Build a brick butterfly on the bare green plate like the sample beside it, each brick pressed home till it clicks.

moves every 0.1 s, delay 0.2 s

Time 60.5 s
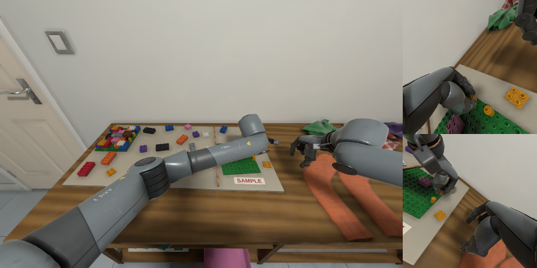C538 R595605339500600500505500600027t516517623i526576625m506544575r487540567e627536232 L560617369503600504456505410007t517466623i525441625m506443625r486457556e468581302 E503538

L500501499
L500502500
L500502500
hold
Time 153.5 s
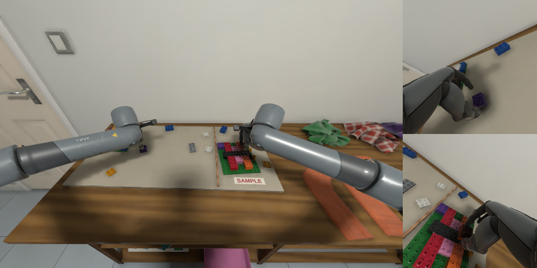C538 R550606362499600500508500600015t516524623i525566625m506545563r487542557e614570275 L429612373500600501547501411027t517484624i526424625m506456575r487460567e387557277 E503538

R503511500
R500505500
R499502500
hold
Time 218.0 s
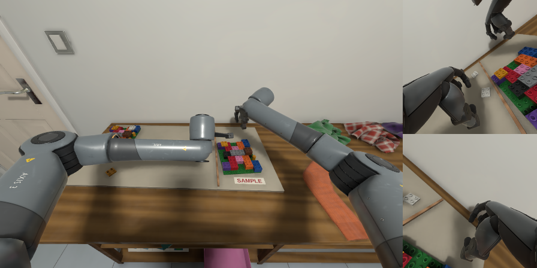C538 R553608402500600502491498600022t517520608i526573609m506544575r487540566e591570295 L505605364500599514506514401026t517482608i527424611m506457575r487460567e416562302 E503538

R446505502501499501500 L447500488497507501500t500498500i500503500m500500499
R448507503 L447500488497508501500t500499500i500501500m500499500r500500501
R454510502501500500500e467499507 L448499488498508500500t500497499i500502499m500500499r500500501
R460513501 L447500488498508500500t500501500i500498500m500500501
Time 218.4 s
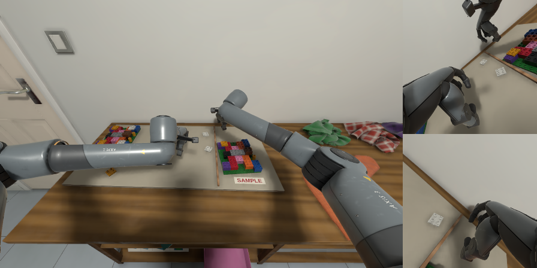C538 R526610403499600504491496600022t517520608i526573609m506544575r487540566e577571300 L478605358501599511493511401022t517480608i526427609m506457575r487460566e394556286 E503538

R473514501502500500500 L446500488497508500500
R487515501 L446500488497508501500i500499501
R497511500 L447499489498508501500
R500506500500500501500 L448499489498507501500
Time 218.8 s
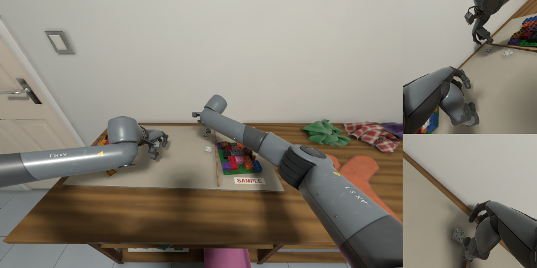C538 R509616404500600505491495599022t517520608i526573609m506544575r487540566e564572303 L456606352502600508480508402021t517479607i526428608m506456575r487460567e382547265 E503538

L447500488498507501500
R500501500 L446501488498508501500
L447503489498508501500
L451507489498508501500
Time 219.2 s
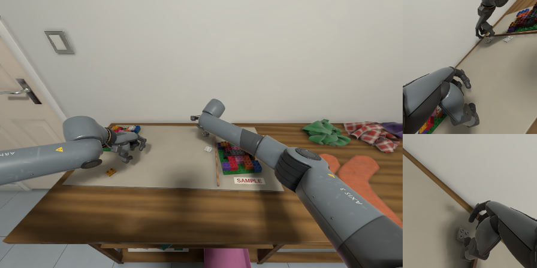C538 R508619404499600505491495599022t517520608i526573609m506544575r487540566e562574302 L432606347501600505469505405022t517480607i526427609m506456575r487460567e378537247 E503538

L459515490498507501500
L468521493498505500500
L480522496
L492519498499501501500
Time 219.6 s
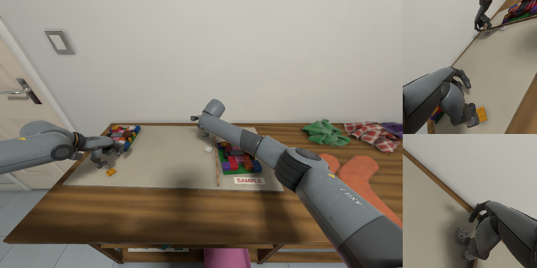C538 R508619404499600505491494599022t517520608i526573609m506544575r487540566e562574302 L411609342500600503458502409022t517480607i526427609m506456575r487460567e379532238 E503538

L499512499
L500507499
hold
hold
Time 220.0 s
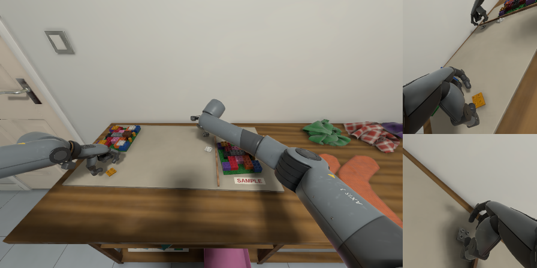C538 R508619404499600505491495599022t517520608i526573609m506544575r487540566e563574302 L406617341500600501456501410022t517480607i526427609m506456575r487460567e379533239 E503538

hold
R500505499
R500510499
R500512499
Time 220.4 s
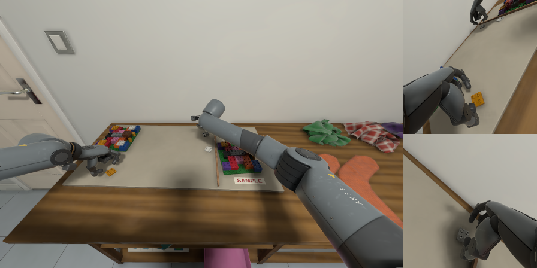C538 R508619404499600505491494599022t517520608i526573609m506544575r487540566e563574302 L405618341500600501456501410022t517480607i526427609m506456575r487460567e379533239 E503538

R500511500
R500511500
R500509500
hold
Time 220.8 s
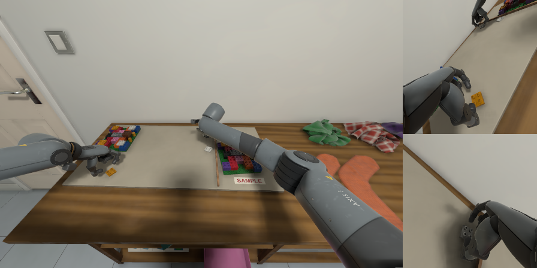C538 R508623404499600505491494599022t517520608i526573609m506544575r487540566e562576302 L405618341500600501456501410022t517480607i526427609m506456575r487460567e379533239 E503538

R500501500
Rt500503500i500497500
Rt500505500i500495500
Ri500494500
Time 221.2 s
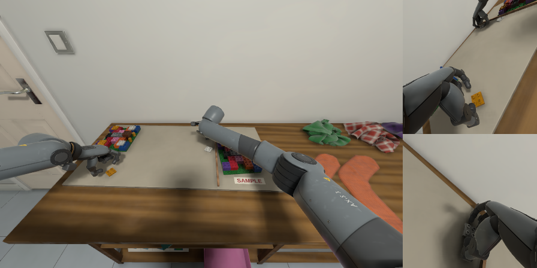C538 R508626404499600505491495599022t517520608i526573609m506544575r487540566e561577302 L405618341500600501456501410022t517480607i526427609m506456575r487460567e379533239 E503538

Ri500494500
Ri500494500
Rt500501500i500497500
Rt500499499i500498498m500500499
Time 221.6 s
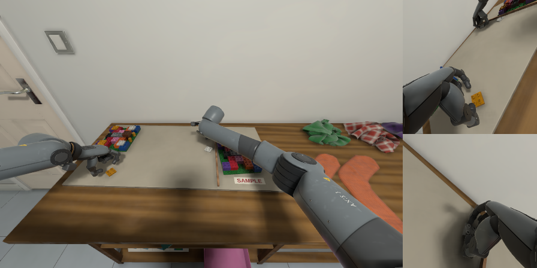C538 R508626404499600505491494599014t517525608i526566610m506544575r487540566e561577302 L405618341500600501456501410022t517480607i526427609m506456575r487460567e379533239 E503538

Rt501502498i500496497m500500497r500500497
hold
Rt500504499i499495499m500500497r500500497
Rm500500497r500500497
Rm500500497r500500497
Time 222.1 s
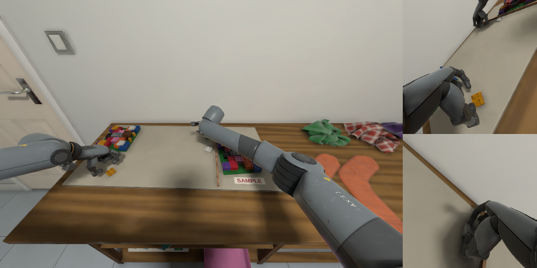C538 R508626404499600505491495599015t518524607i526566609m506544573r487540564e561577302 L405618341500600501456501410022t517480607i526427609m506456575r487460567e379533239 E503538

R501500500m500500497
Rm500500497r500500497
R501498500
R500495500m500500497r500501498
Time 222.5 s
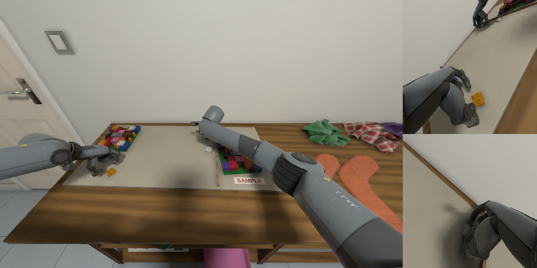C538 R508626404499600505491495599014t517525608i526566610m506544569r487540561e561577302 L406618341500600501456501410022t517480607i526427609m506456575r487460567e379533240 E503538

R500487500
R501480499500499500500
R503471498500497500500
R506465496500494500500
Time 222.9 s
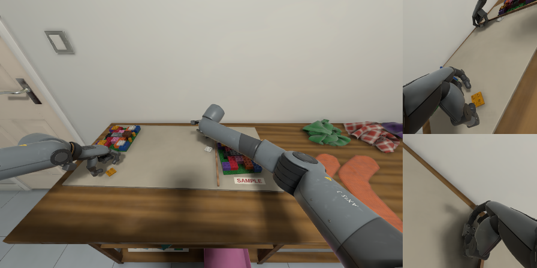C538 R508623404499600505491494599014t517525608i526566610m506544566r487541559e562576302 L405618341500600501456501410022t517480607i526427609m506456575r487460567e379533239 E503538

R513469493500489500500e524487501
R518478491499485500500e529490497
R521488489499483500500e530495494
R520496488500482500500
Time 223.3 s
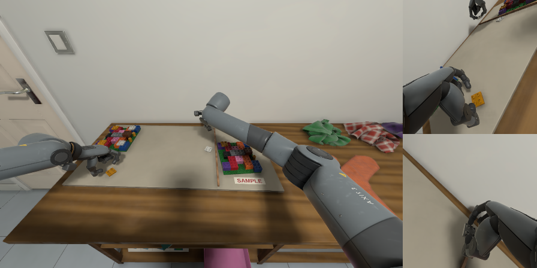C538 R511610402498600506481494598014t517525608i526566610m506544565r487541558e569571302 L406618341500600501456501410022t517480607i526427609m506456575r487460567e379533239 E503538

R521499489500482500500
R521500489499482500500
R521500489499481500500
R521500488499481500500
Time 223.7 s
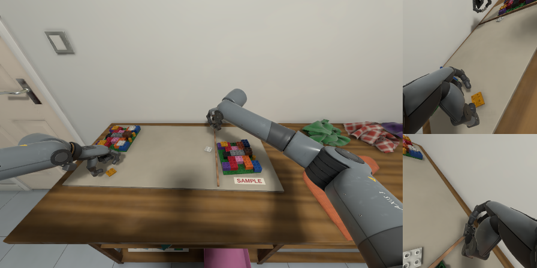C538 R518607398498600505459494591014t517525608i526566610m506544565r487541558e581570299 L405618341500600501456501410022t517480607i526427609m506456575r487460567e379533240 E503538

R522500488499482500500
R521501489499482500500
R521500489499481500500
R521499488500481500500
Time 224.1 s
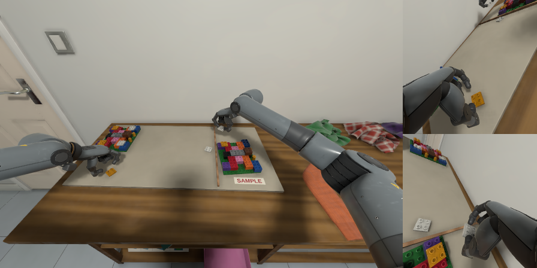C538 R529607392496600503433495574014t517525608i526566610m506544565r487541558e589570296 L405618341500600501456501410022t517480607i526427609m506456575r487460567e379533240 E503538

R521500488500482500500 L500500500
R521500488500482499500
R521500489499481499500
R521500489499481500500
